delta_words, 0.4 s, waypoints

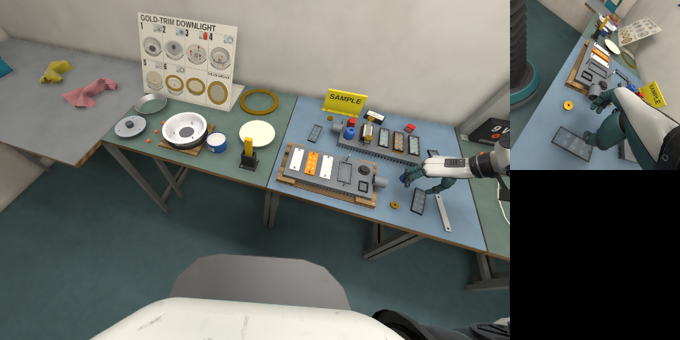R 507 571 319, -1 100 0, -86 -1 51, 44, tips 15 18 124, 24 76 125, 7 76 125, -10 40 66, -21 39 59. Base. Camera 646, 0 83 56, 100 1 0

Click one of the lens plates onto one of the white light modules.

R right 37 down 33 near 14 cw 1 close 1t500499500i500500500m500500500l500500499 B500500500
